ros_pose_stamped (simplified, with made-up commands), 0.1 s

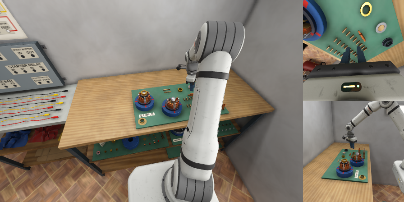R 566 -236 119, -9 -21 -97, 80 -60 6, 20. Base. Camera 1 137 680, 66 -11 -74, -17 -99 0
pose: {position: {x: 0.5656, y: -0.2364, z: 0.1191}, orientation: {x: 0.890, y: 0.442, z: -0.085, w: 0.074}}
gripper: {position: 0.0200}
base: {forward: 0.0000, left: 0.0000, turn_left: 0.000}

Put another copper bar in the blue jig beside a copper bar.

pose: {position: {x: 0.5763, y: -0.2326, z: 0.1019}, orientation: {x: 0.841, y: 0.510, z: -0.135, w: 0.120}}
base: {forward: 0.0001, left: 0.0000, turn_left: 0.000}
